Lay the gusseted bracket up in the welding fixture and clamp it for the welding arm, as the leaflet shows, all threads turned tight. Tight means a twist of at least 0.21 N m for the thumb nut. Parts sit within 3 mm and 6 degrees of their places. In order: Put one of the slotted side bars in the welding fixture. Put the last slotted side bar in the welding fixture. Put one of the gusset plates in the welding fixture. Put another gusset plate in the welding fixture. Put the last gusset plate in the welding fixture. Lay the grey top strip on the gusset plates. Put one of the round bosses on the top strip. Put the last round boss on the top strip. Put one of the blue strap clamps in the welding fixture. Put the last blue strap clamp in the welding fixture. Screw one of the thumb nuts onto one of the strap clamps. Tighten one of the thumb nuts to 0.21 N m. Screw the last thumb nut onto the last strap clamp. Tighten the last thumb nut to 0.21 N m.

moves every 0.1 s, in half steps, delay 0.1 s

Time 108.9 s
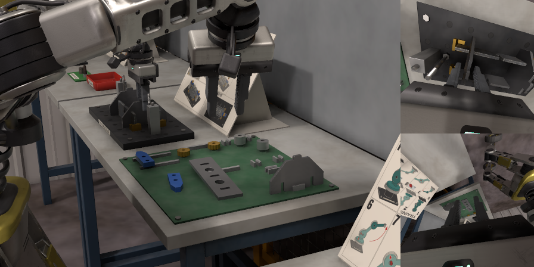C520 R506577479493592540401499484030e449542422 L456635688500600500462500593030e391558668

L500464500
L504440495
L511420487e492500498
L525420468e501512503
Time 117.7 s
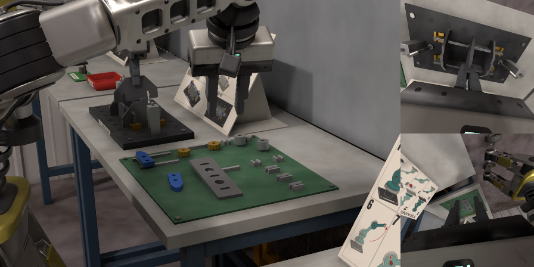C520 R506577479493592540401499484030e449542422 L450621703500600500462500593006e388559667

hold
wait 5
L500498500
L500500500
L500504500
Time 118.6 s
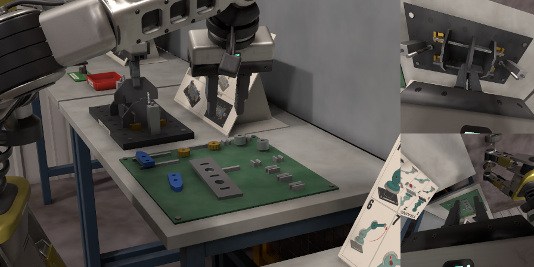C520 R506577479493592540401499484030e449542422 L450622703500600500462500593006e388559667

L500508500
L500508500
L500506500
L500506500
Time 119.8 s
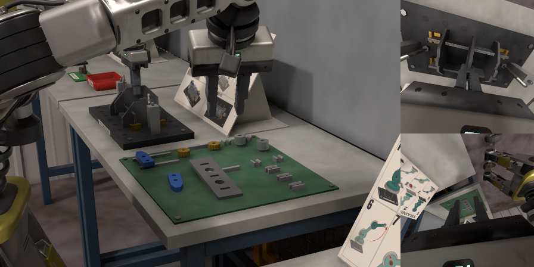C520 R506577479493592540401499484030e449542422 L450629703500600500462500593006e389559667

L500508500
L500506500
L500506500
L500508500
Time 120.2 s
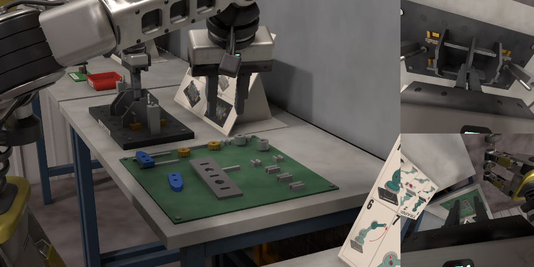C520 R506577479493592540401499484030e449542422 L450631703500600500462500593006e390559667

L500508500
L500508500
L500508500
L500506500
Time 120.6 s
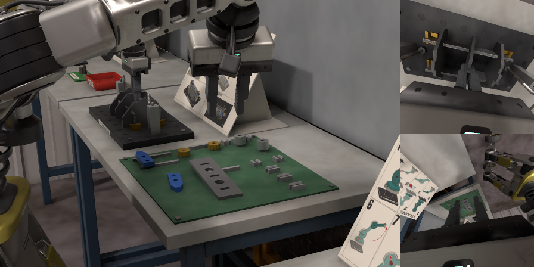C520 R506577479493592540401499484030e449542422 L450633703500600500462500593006e391559668

L500506500
L500506500
hold
hold
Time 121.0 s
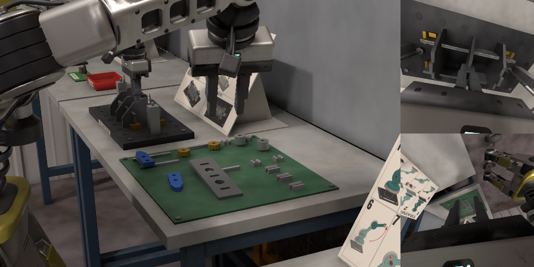C520 R506577479493592540401499484030e449542422 L450635703500600500462500593006e391559668

L501502498500500500540
L501502498500500500540
L498502499500500500540
L498500499500500500526
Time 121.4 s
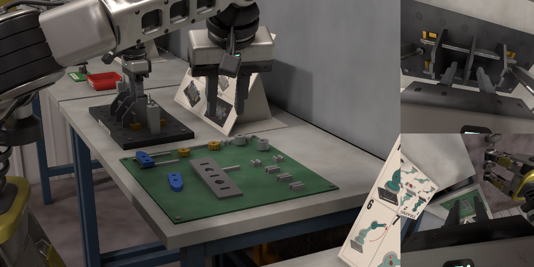C520 R506577479493592540401499484030e449542422 L450635703500600500462500593048e391559668

L500500500
hold
L500488500
L500464500e487500496
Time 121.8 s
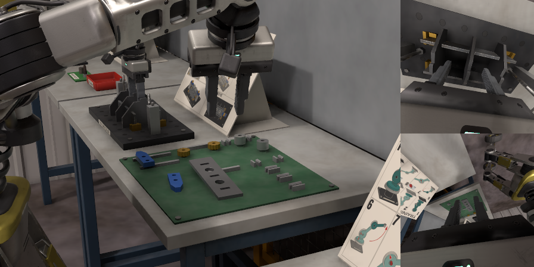C520 R506577479493592540401499484030e449542422 L450635703500600500462500593072e391559668

L501438496500502500500e483500495
L506416487500506500500e485498495
L515420465500514500500
L528442438502524501500
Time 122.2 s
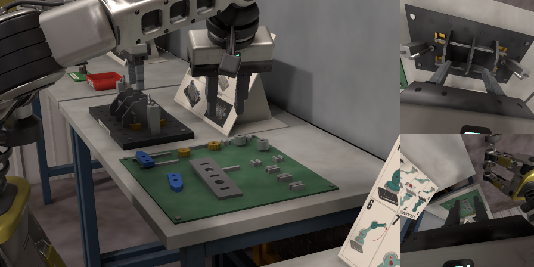C520 R506577479493592540401499484030e449542422 L452618699501600500467500595072e387559667

L537468417501532503500
L541490410501536503500
L541506410500538500500
L541514410500538500500
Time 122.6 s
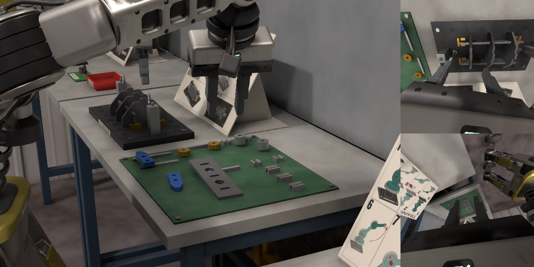C520 R506577479493592540401499484030e449542422 L460614683500600502490498599072e389559667

L542520408499536502500
L542522408499536502500
L541520410500536500500
L541520410500536500500
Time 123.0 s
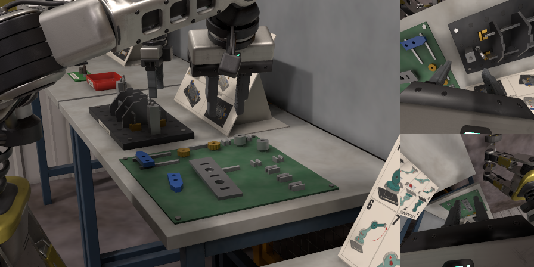C520 R506577479493592540401499484030e449542422 L470619660499600503522498598072e399562670

L541522410501536503500
L541522410501536503500
L541520410499536502500
L541520410500536500500e585526491
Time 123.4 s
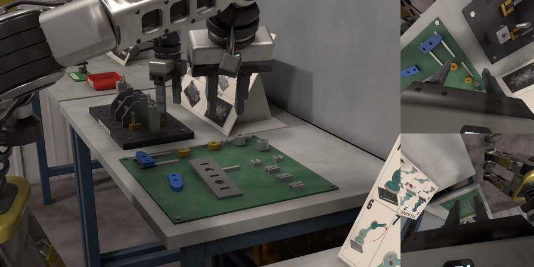C520 R506577479493592540401499484030e449542422 L479624640499600504548497588072e415569670

L541520410502536501500
L541520410501536503500
L539522410499536502500
L541522410499536502500
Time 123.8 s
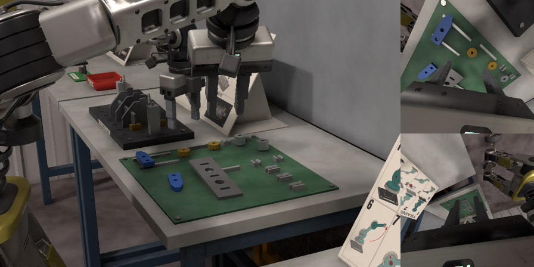C520 R506577479493592540401499484030e449542422 L488628620499600505571497571072e436575665

L541522410501536503500
L541520412501536503500
L541520410499536502500
L541522410499536502500
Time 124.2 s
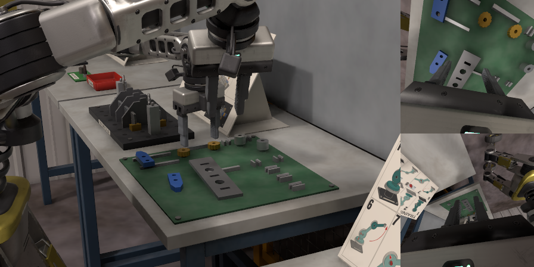C520 R506577479493592540401499484030e449542422 L498633600498600506588499548072e455581653

L535526425499532502500
L522534450500522500500
L510532474500510500500
L505522491
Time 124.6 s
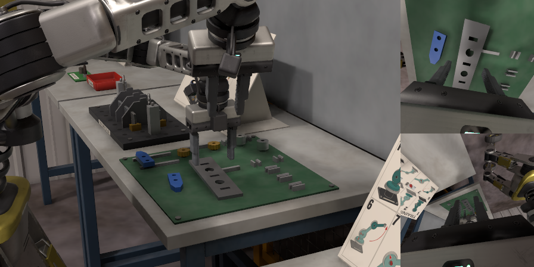C520 R506577479493592540401499484030e449542422 L503640588497600507595500532072e464585643

L501510498
L500504500
hold
hold
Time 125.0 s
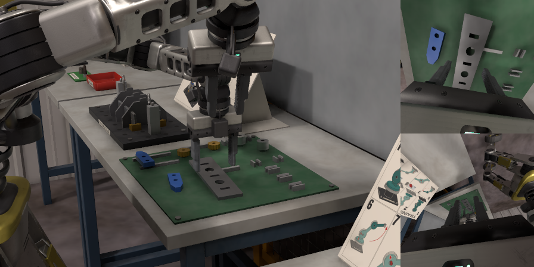C520 R506577479493592540401499484030e449542422 L503641587498600507595500532072e464586643

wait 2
L499518502
L499534502
L499532502
L499520502
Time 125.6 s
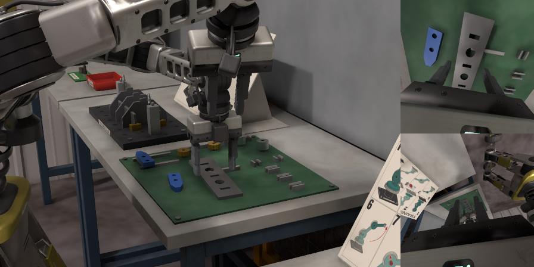C520 R506577479493592540401499484030e449542422 L503645587498600507595500533072e463588643

hold
L500502500
hold
hold
L500500500500500500460
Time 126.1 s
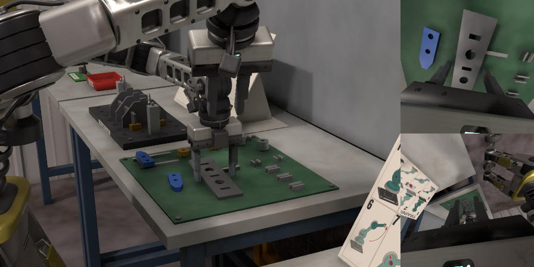C520 R506577479493592540401499484030e449542422 L503648588498600507595500532072e463589643

L500500500500500500460
L500500500501500498460
L500500500500500500490
L500500500500500500490
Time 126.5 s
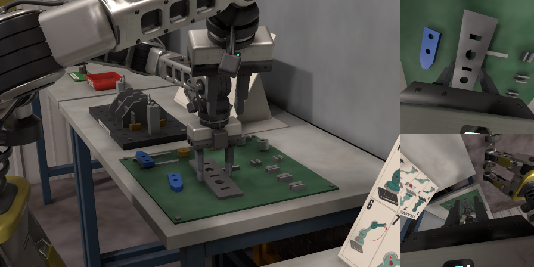C520 R506577479493592540401499484030e449542422 L503648588498600507595499532056e463589643

L500500500500500500490
hold
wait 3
L500476500
L499450504
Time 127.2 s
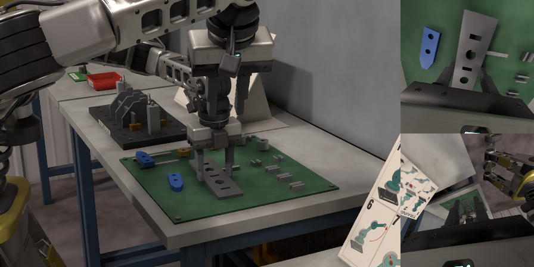C520 R506577479493592540401499484030e449542422 L503648588498600507595500532056e463588643

L496424513
L486410529
L477414552
L469430570
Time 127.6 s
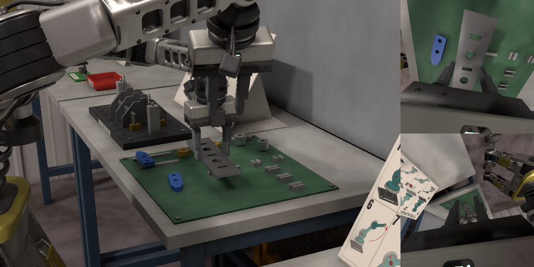C520 R506577479493592540401499484030e449542422 L501631592498600507595500532056e459580649

L463450583498498499500
L459464588e422466559
L457474589
L458480592498498499500
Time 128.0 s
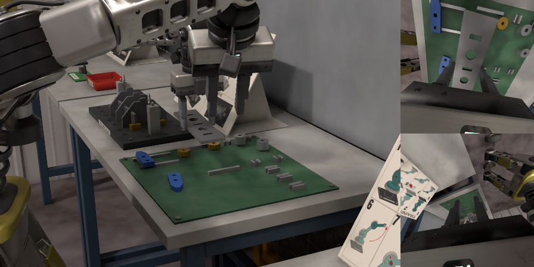C520 R506577479493592540401499484030e449542422 L492622611499600505594500533056e442574662

L457484593
L457484593500498500500
L458486592500498500500
L458486592
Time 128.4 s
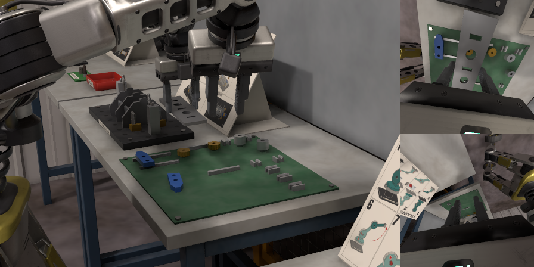C520 R506577479493592540401499484030e449542422 L483619632499600504594500534056e421569670

L457486593498498499500
L456486593
L456486593500498500500
L458484592
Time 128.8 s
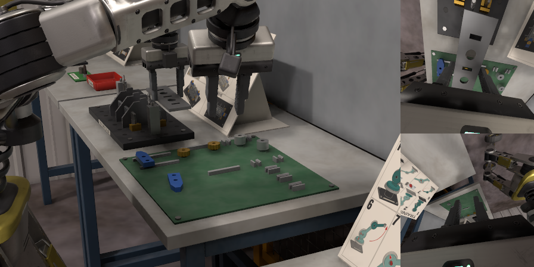C520 R506577479493592540401499484030e449542422 L473616653499600503594500535056e402563670

L458484592500498500500
L458486592498498499500e451490490
L457486593e457496490
L457486593500498500500
